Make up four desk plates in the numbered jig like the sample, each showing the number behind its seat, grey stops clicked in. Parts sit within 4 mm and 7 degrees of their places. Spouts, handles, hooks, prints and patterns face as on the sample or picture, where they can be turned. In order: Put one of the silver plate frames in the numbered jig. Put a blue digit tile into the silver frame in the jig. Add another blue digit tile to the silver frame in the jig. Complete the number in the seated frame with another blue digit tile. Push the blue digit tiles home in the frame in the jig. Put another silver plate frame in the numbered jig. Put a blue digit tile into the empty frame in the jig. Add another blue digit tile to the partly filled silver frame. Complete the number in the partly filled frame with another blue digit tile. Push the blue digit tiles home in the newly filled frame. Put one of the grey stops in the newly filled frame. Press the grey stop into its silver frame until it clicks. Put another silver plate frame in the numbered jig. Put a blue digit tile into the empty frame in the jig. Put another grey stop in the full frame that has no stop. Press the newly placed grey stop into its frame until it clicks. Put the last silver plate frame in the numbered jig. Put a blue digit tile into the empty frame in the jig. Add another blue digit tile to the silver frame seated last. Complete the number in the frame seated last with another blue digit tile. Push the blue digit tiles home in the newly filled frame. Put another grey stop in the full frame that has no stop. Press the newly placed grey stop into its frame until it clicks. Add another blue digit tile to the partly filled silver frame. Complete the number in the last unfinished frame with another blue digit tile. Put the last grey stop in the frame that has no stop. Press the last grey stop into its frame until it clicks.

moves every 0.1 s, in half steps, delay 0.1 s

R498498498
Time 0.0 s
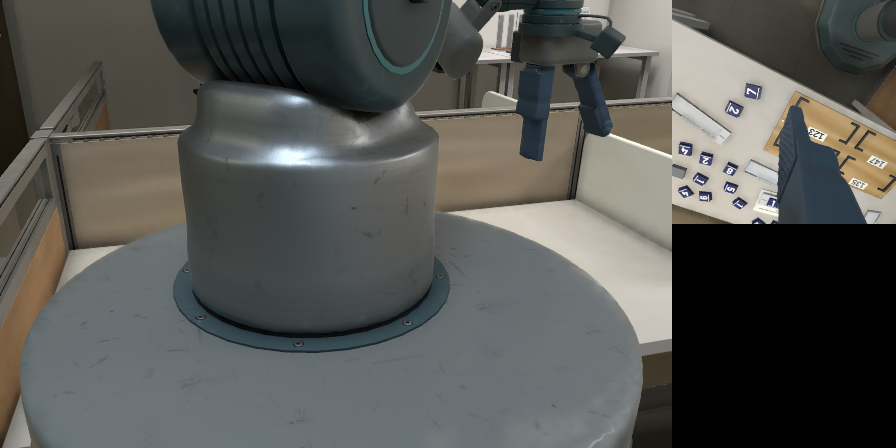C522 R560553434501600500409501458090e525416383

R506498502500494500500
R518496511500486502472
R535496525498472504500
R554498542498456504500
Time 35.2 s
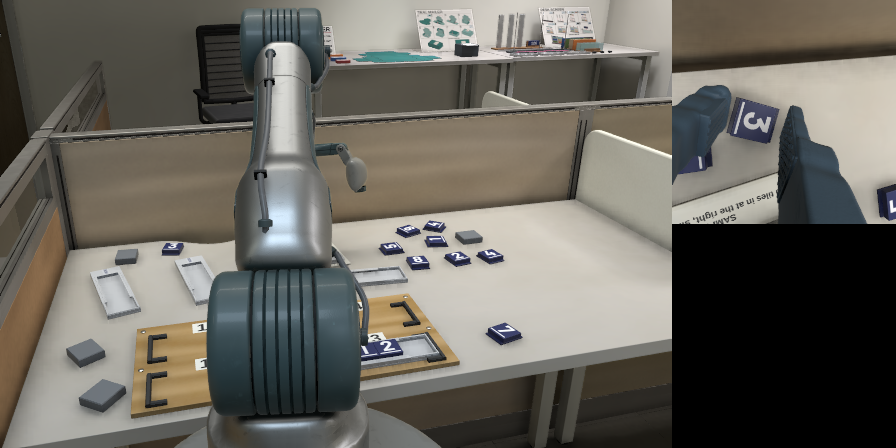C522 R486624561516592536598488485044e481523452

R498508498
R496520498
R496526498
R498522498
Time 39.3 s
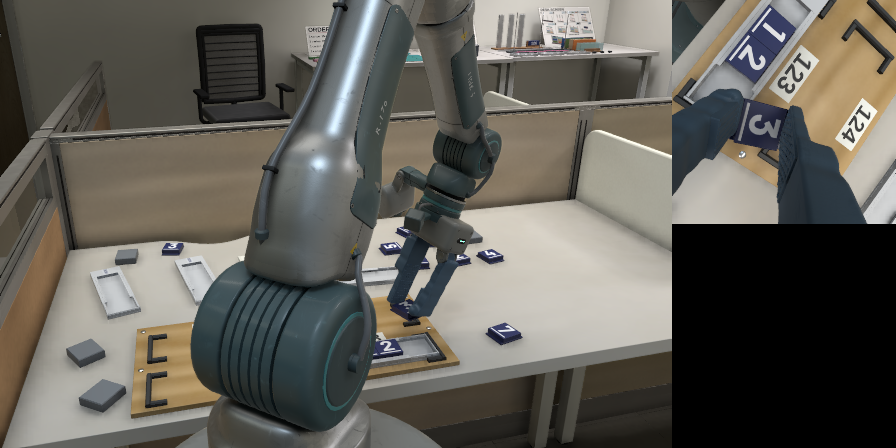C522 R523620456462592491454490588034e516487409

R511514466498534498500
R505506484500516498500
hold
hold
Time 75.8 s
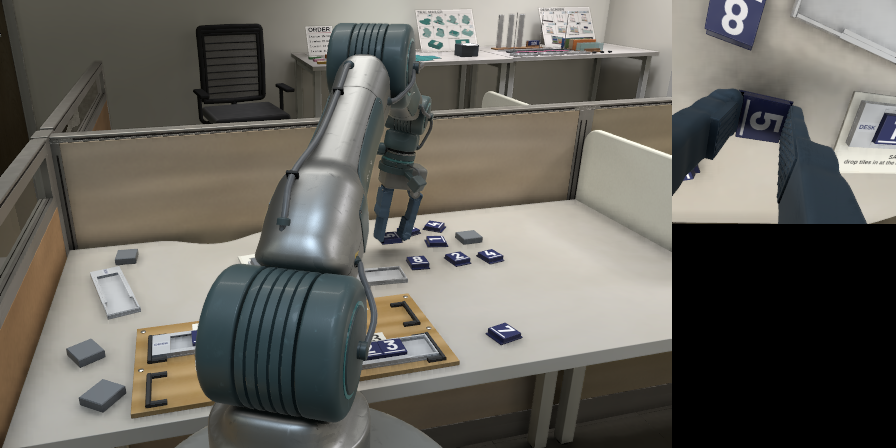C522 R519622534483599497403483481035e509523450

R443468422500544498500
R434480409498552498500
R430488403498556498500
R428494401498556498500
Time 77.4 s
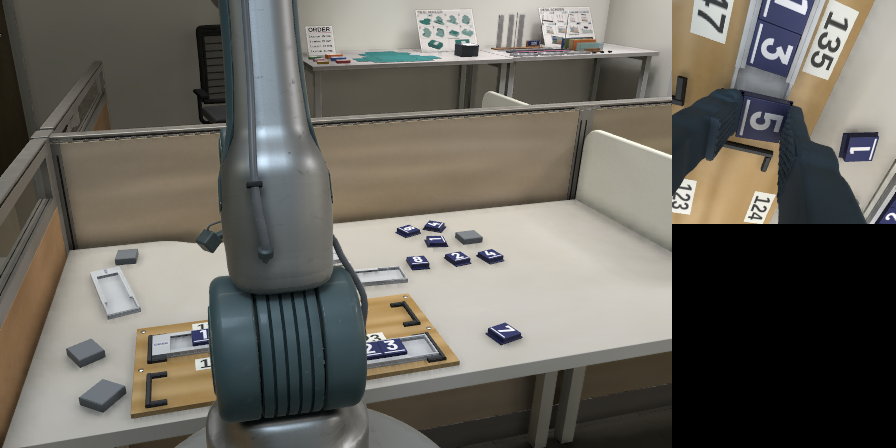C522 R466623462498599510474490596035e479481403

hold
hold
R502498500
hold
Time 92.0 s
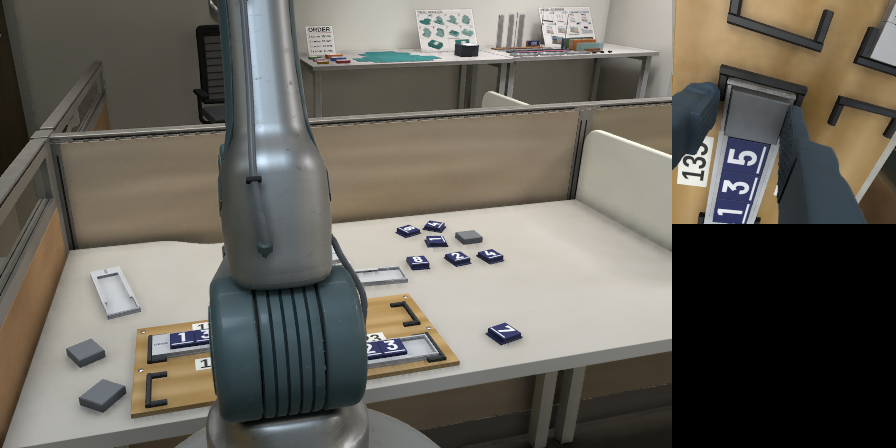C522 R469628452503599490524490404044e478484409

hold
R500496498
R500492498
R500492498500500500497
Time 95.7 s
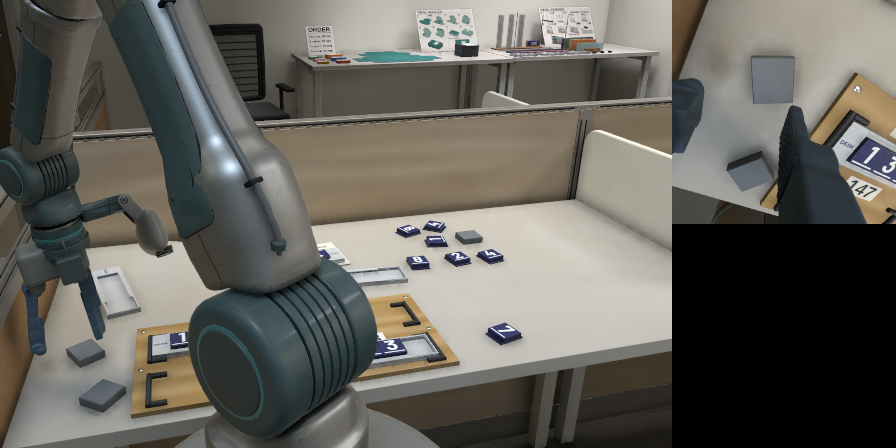C522 R411622443510599506587488548063e451486398

B495464500
B494452501
B493446501
B492444500
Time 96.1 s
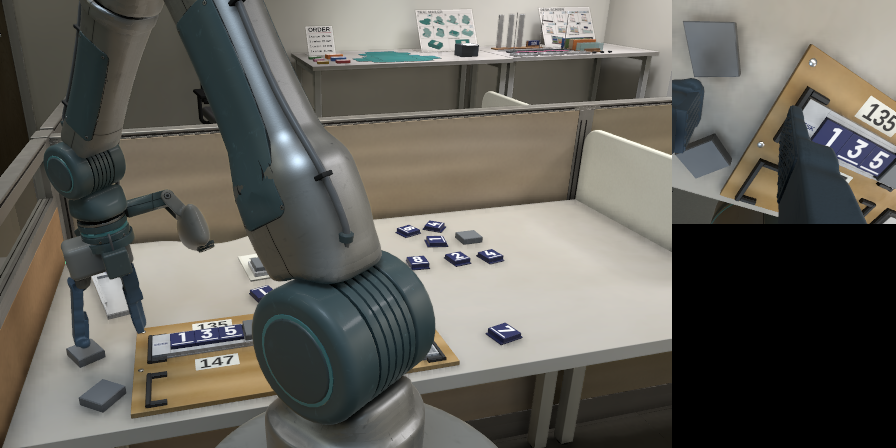C522 R430622448510599506587488548063e470486404

B493447500
B494455500
B495467500
B497482500
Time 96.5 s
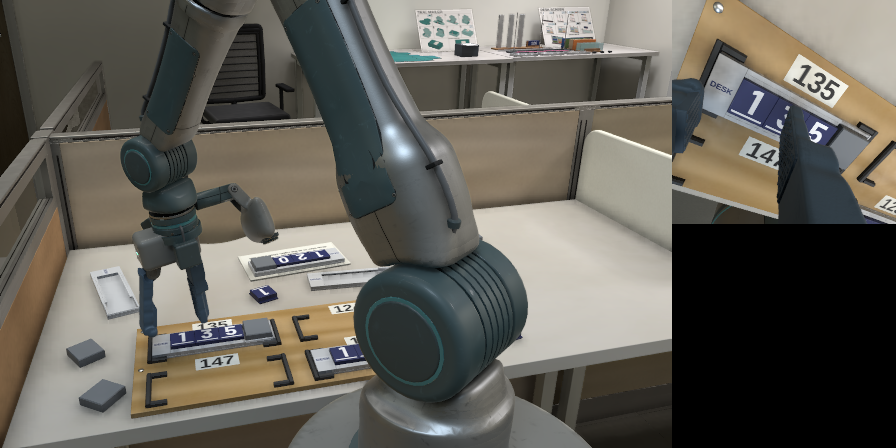C522 R449622454510599506587489548063e488486409

hold
hold
hold
hold
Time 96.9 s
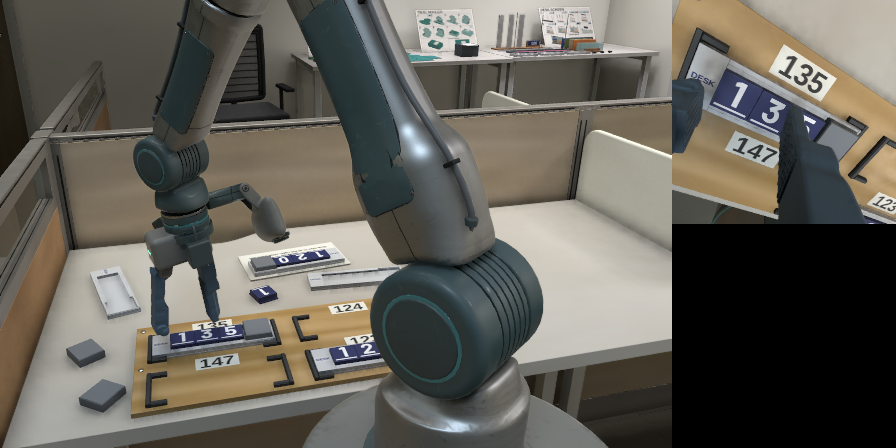C522 R449622454510599506587488548063e490486410

hold
R500492500
R498486504
R485482517
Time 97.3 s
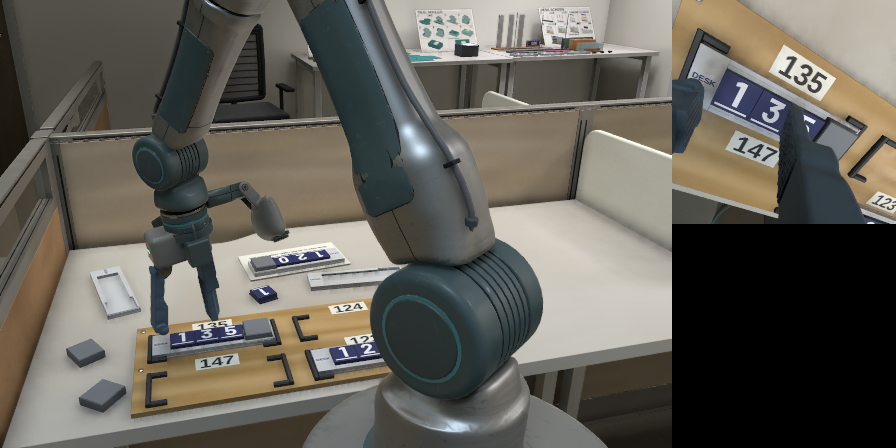C522 R449621455510599506587488548063e490486409

R471482533
R450486554
R433490573
R422494587
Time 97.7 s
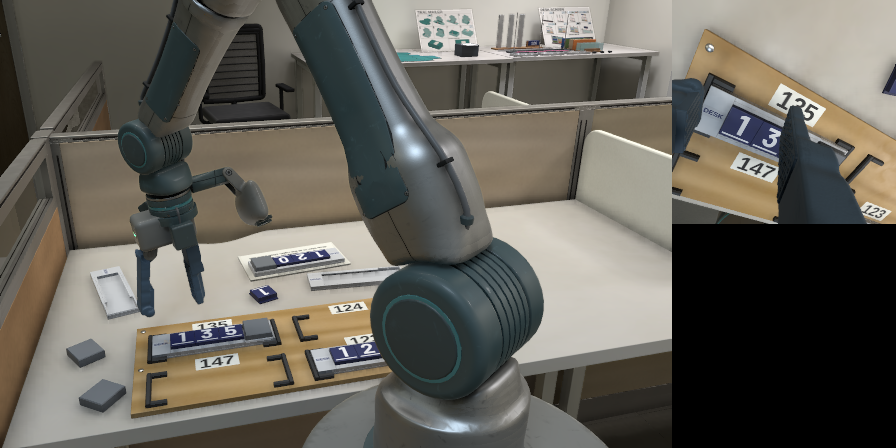C522 R438618466510599506587488548063e484491415

R416496591
R414496593
R414498593
R414504595
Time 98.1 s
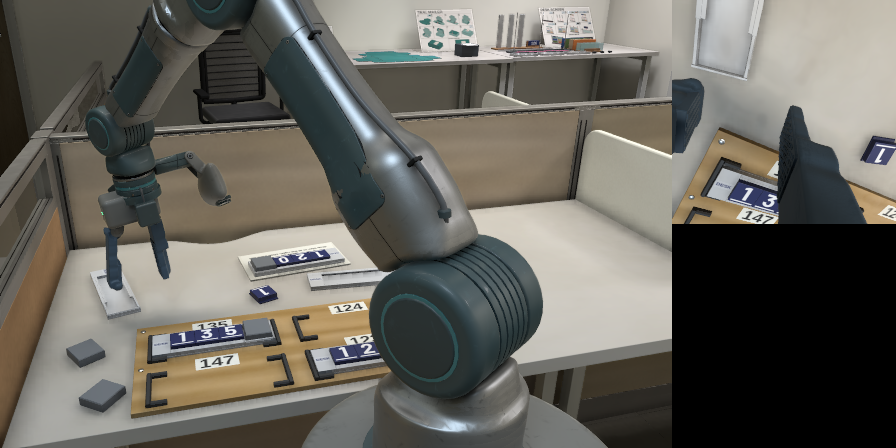C522 R420618486511599505587488548063e473505427

R416510593
R425520583
R435526569
R454530550
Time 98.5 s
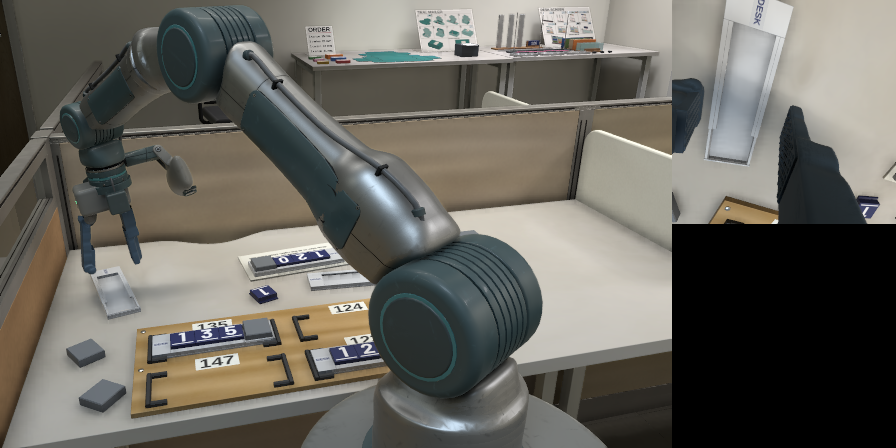C522 R403622504511599505587488548063e462528439

R473526533
R487514516
R498502504500500502500
hold
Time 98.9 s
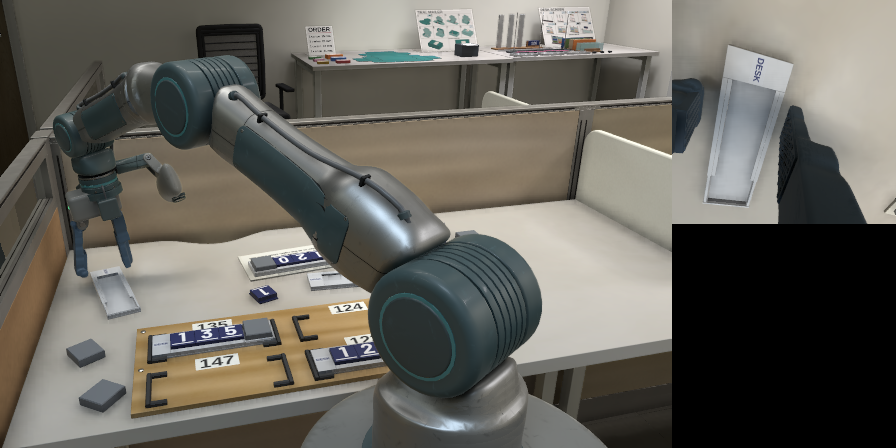C522 R399626509510599505587488548063e459537442

hold
R502498498
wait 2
R504496498
hold
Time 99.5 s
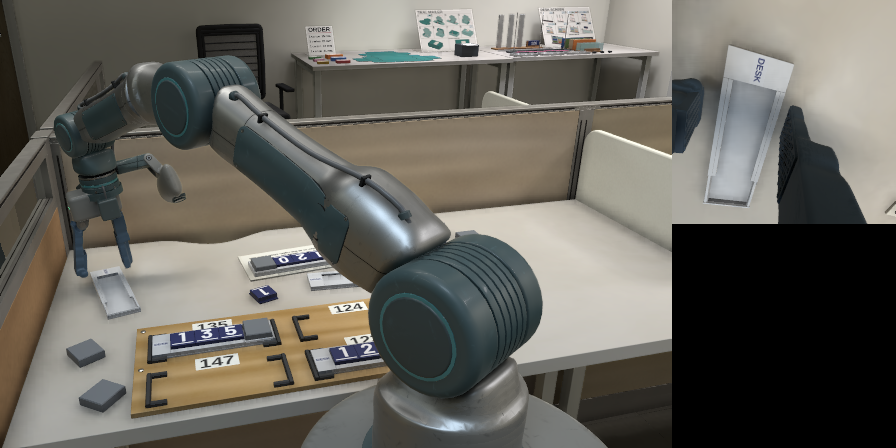C522 R399626509510599505587489548063e459537442

hold
hold
R502508498
R502520498
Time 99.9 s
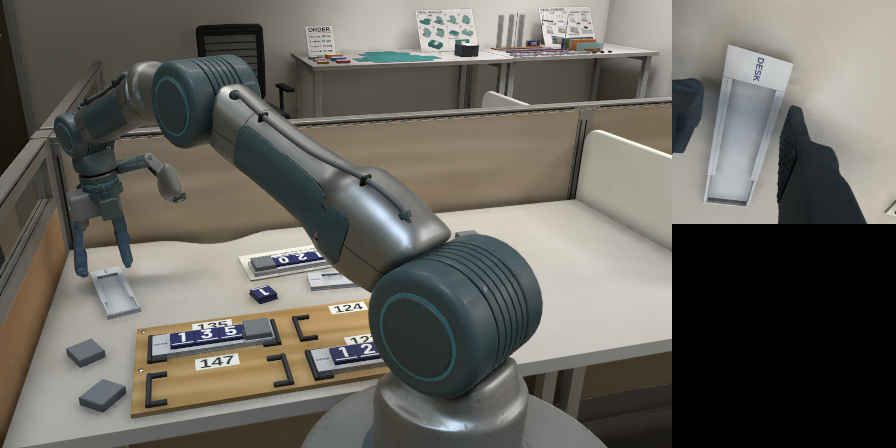C522 R399627509510599505587489548063e459537442

R502526498
R502522498
R502514498
R502506498500500500484
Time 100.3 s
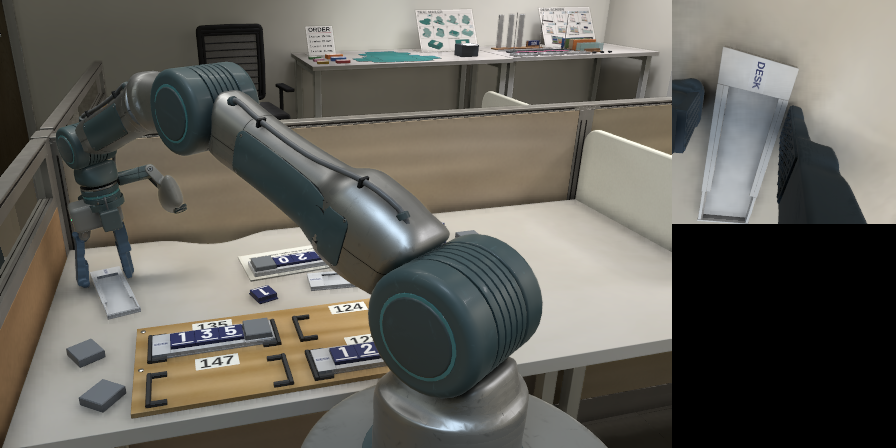C522 R399632509510599505587489548063e458540443

hold
hold
R502496498
hold
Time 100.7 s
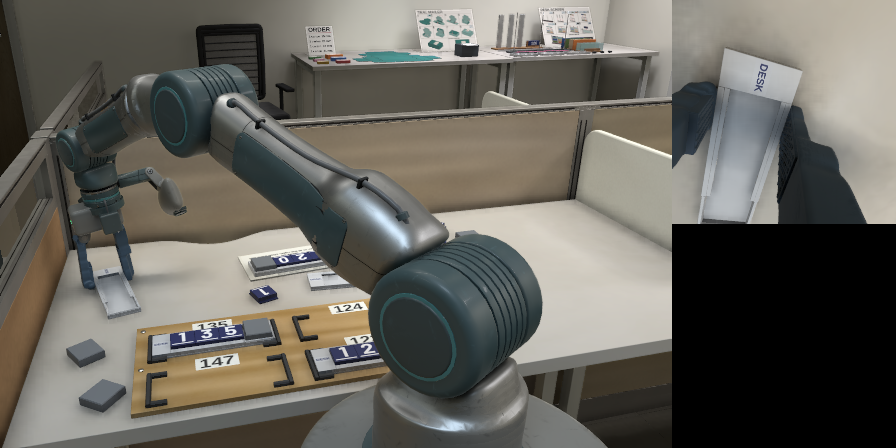C522 R399632509510599505587489548053e458540443

hold
R502496498500500502491
hold
hold
hold
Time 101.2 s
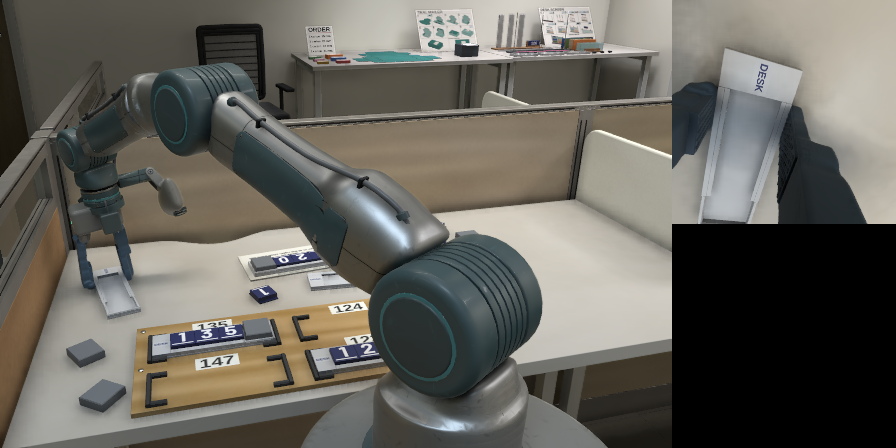C522 R398632509510599505587489548053e458539443

R502476498
R504456496500504500500
R508442488502518500500
R515444479500536500500
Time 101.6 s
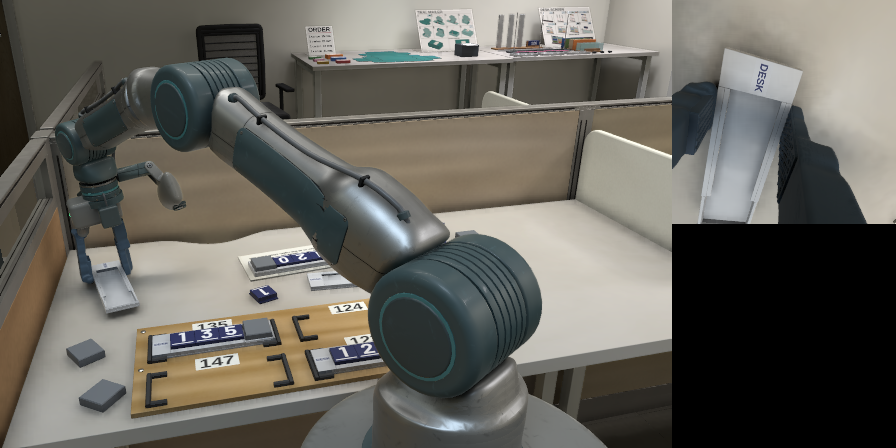C522 R399627508510599505588489545053e459535441

R521452467500558500500
R528468459498576498500
R532480451498588498500
R534488447498594500500
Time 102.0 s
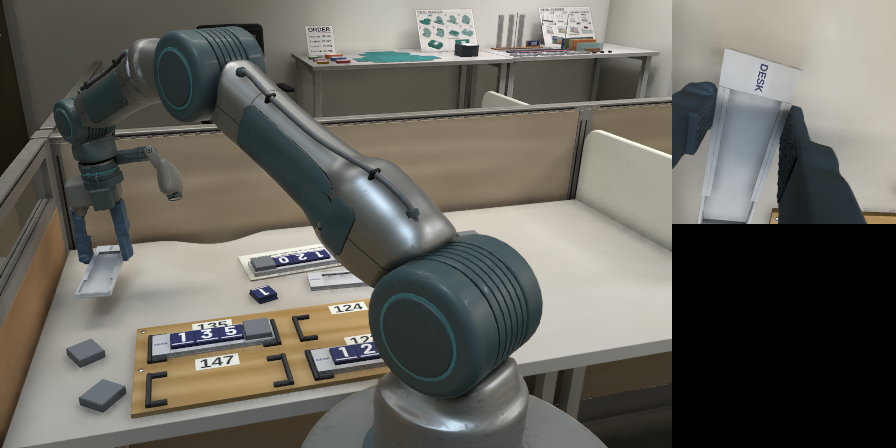C522 R403618501511599501599489499053e463525438

R536492445500596500500
R534496445498598500500
R534498445498598500500
R534496447498598500500
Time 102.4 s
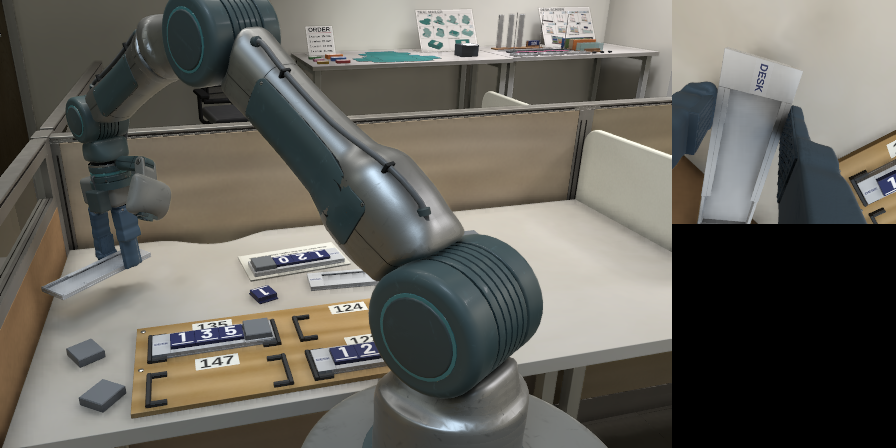C522 R410618489508599493573489433053e469513433

R534494445498598500500
R534496445500598500500
R534496447500598500500
R534496447498598500500
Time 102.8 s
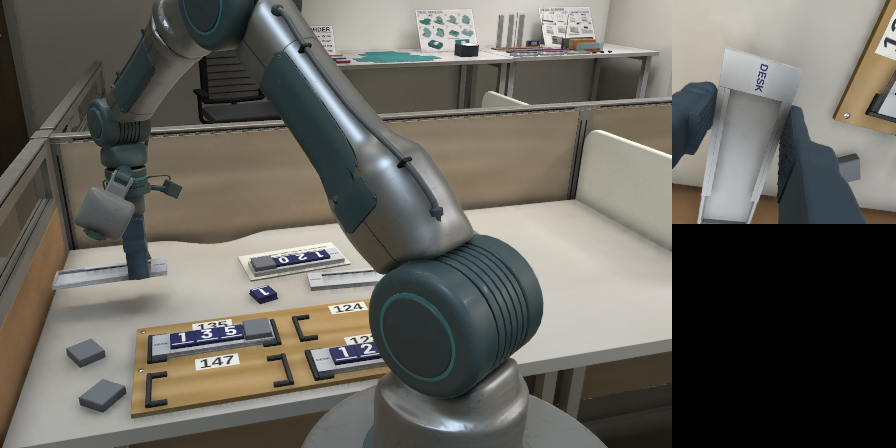C522 R417618478501599490508489401053e476503427

R534496447498598500500
R534496445500598500500
R534496445500598500500
R534496445500598500500
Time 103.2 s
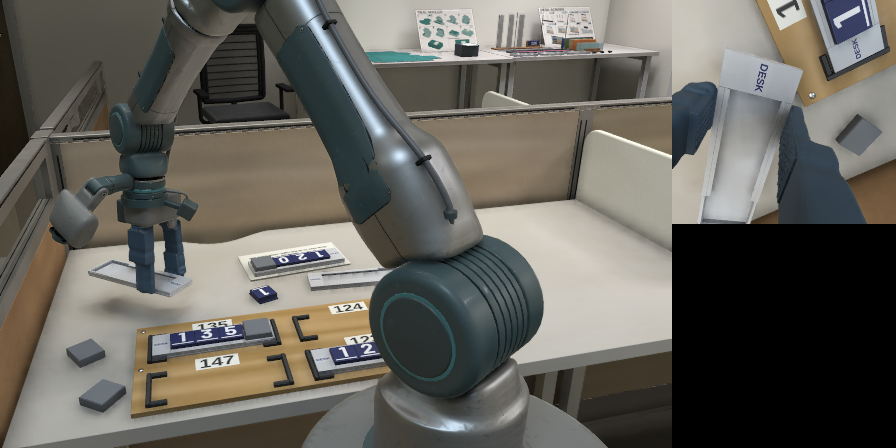C522 R424618466493599491438489422053e483493419

R534496447500598500500
R534496447500598498500
R534498447500598498500
R534498447500598498500
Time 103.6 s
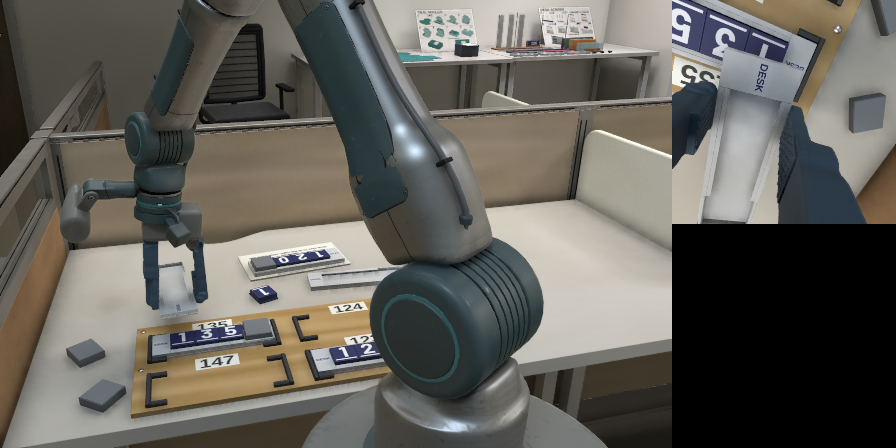C522 R431618455489599498402489485053e490486410

R534496445500598500500
R534498445500598500500
R534504447500598498500
R532510451500594498500
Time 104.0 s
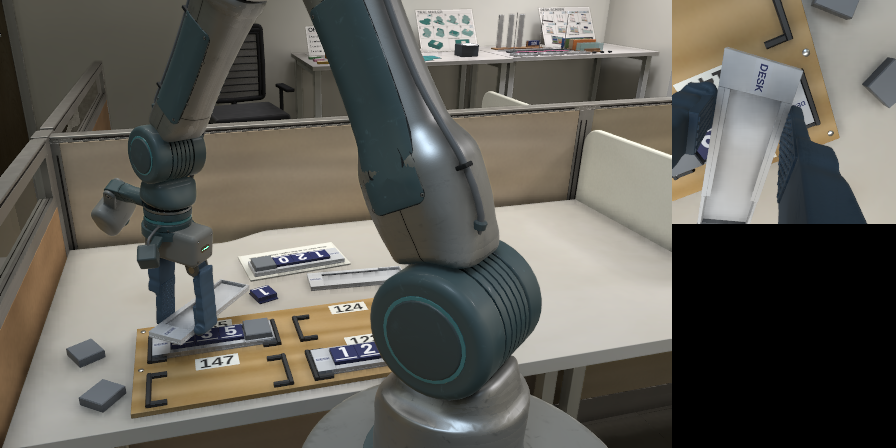C522 R438618443490599506417488555053e494481401

R528520455500586498500
R526528459500574498500
R521534469500556500500
R515532481500538500500
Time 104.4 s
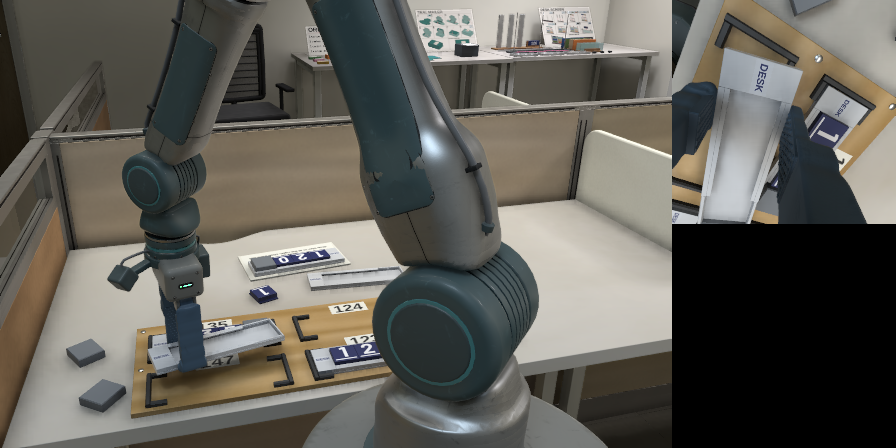C522 R444624434496599511463488592053e492482398

R508520490500520500500
hold
hold
hold
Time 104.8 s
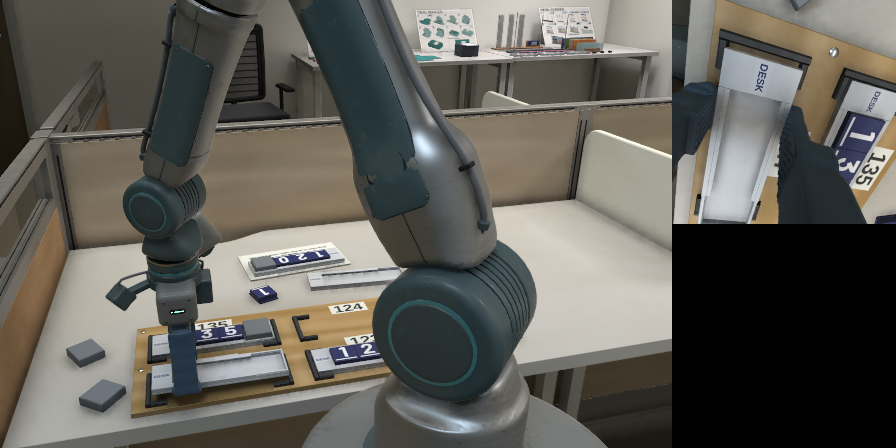C522 R445628432497599511475488596053e490483399

R500500500
R498502500
R500510498
R502514498
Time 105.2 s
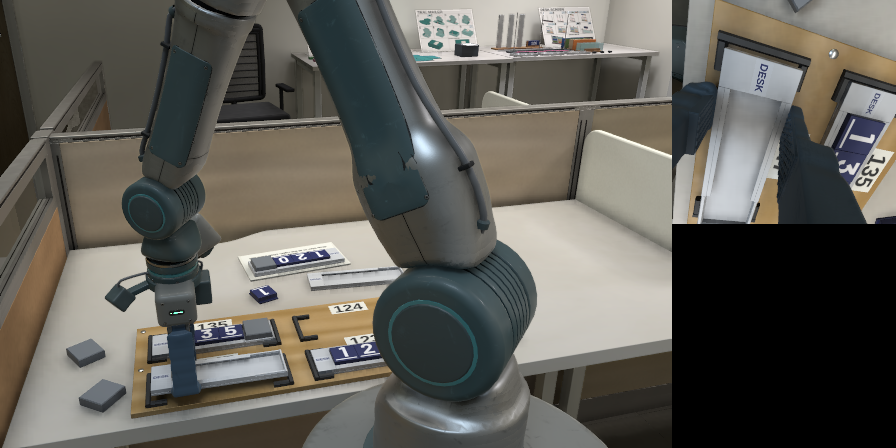C522 R445629432497599511475488596053e488483400

R502510500
R502504500500500500510
R502500500500500500508
R502498498
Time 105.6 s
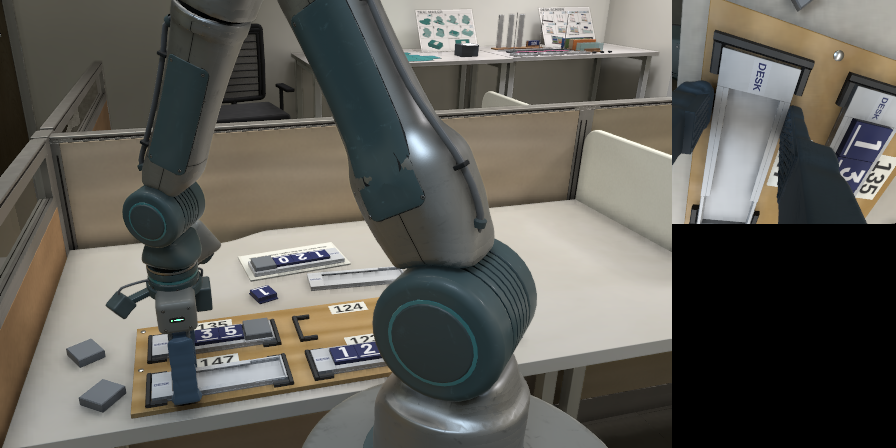C522 R445631432497599511475488596062e487484401

hold
hold
hold
R500480502
R500460508500498500483
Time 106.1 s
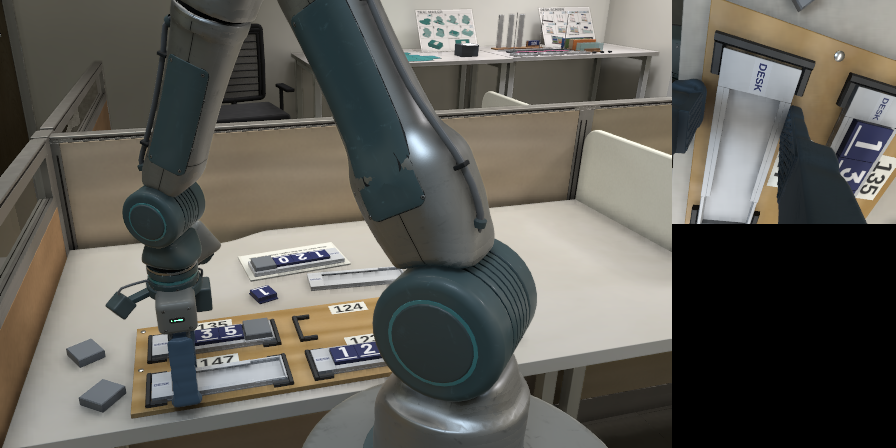C522 R445630432497599511475489596061e488484400

R493450522500496502500
R486452537502494502500
R476462559502492500500
R469472579502490500500
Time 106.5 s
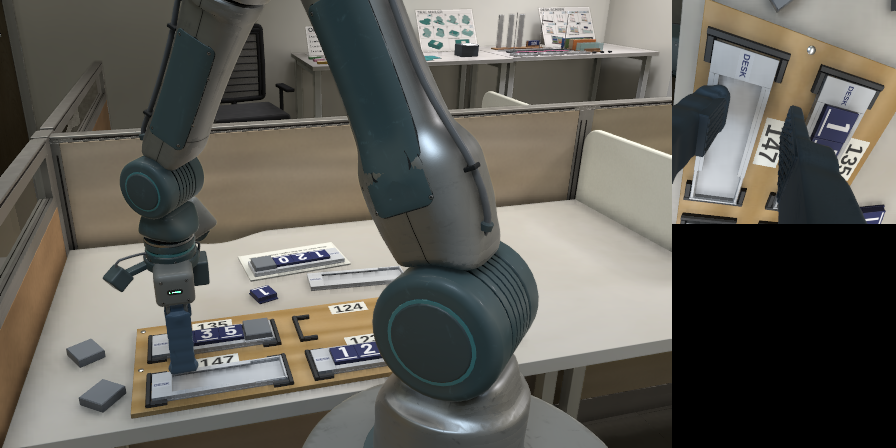C522 R442621438496599512471488595044e493482400

R462484593502486500500
R460492598504484500500
R460496600504484502500
R460498602504486502500
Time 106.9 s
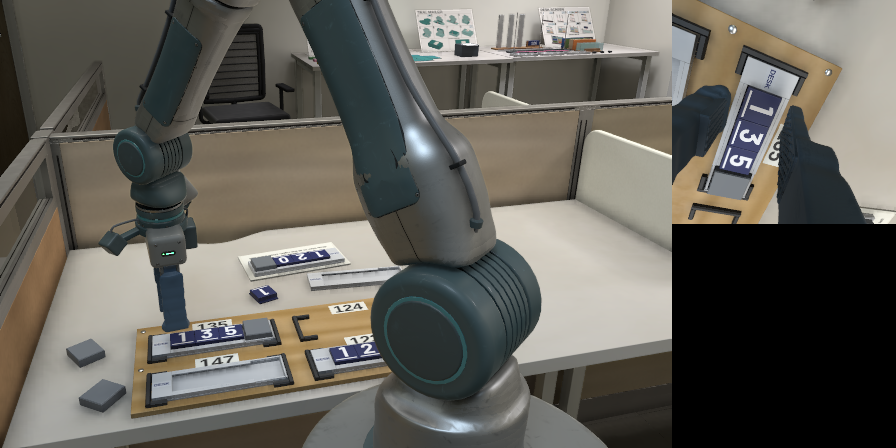C522 R433618459495599512461487591044e488487410

R460500602504486502500
R458504600504486502500
R462508591504486502500
R471512575504488502500
